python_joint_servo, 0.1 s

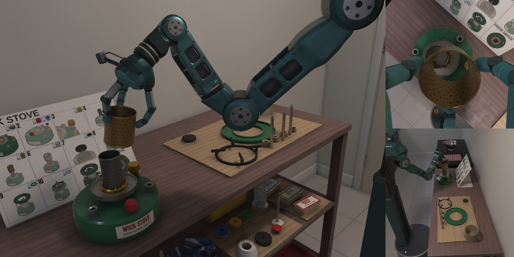R joints -43 38 110 34 -98 135, 429 410 283, 29 29 -91, 23 -95 -23, 75, tips 0 -48 152, 41 23 152, -38 22 152. Torso joints 742. Base. Camera -282 750 557, 72 -57 -39, -64 -77 -6
arm.servo_j([-0.747, 0.669, 1.928, 0.599, -1.716, 2.361])
arm.gripper.move(0.075)
arm.move_thumb(0.000, -0.048, 0.152)
arm.move_index(0.041, 0.023, 0.152)
arm.move_middle(-0.038, 0.022, 0.152)
torso.move(0.742)
base.move(0.000, 0.000, 0.000)

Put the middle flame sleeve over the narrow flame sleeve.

arm.servo_j([-0.790, 0.743, 1.783, 0.607, -1.685, 2.339])
arm.gripper.move(0.061)
arm.move_thumb(0.001, -0.037, 0.150)
arm.move_index(0.028, 0.009, 0.148)
arm.move_middle(-0.031, 0.019, 0.151)
